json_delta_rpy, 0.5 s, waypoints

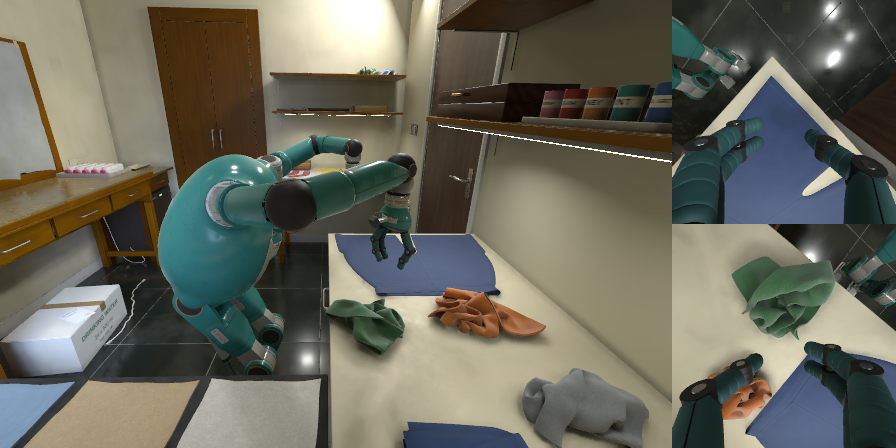R 493 -300 983, -1 0 -100, -62 78 0, 45, tips 0 -32 145, 12 30 147, -12 30 147. L 420 251 962, -2 1 -100, 72 69 0, 45, tips 0 32 145, 12 -30 147, -12 -30 147. Base. Camera 337 -1004 1347, 2 93 -36, 100 -1 1

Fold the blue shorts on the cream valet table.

{"right": {"position": {"x": -0.2, "y": 79.4, "z": -70.9}, "rotation": {"roll": 0.3, "pitch": -0.3, "yaw": 32.4}, "grip": 0.36, "thumb": {"thumb_x": 0.0, "thumb_y": 0.3, "thumb_z": 0.0}, "index": {"index_x": 0.0, "index_y": 0.4, "index_z": 0.1}, "middle": {"middle_x": 0.0, "middle_y": 0.4, "middle_z": 0.1}}, "left": {"position": {"x": -29.4, "y": -6.0, "z": -57.7}, "rotation": {"roll": -0.3, "pitch": 0.0, "yaw": -26.3}, "grip": 0.36, "thumb": {"thumb_x": 0.0, "thumb_y": 0.4, "thumb_z": 0.6}, "index": {"index_x": 0.0, "index_y": -0.5, "index_z": 0.2}, "middle": {"middle_x": 0.0, "middle_y": -0.5, "middle_z": 0.2}}, "base": {"forward": -0.1, "left": 0.1, "turn_left": 0.0}}
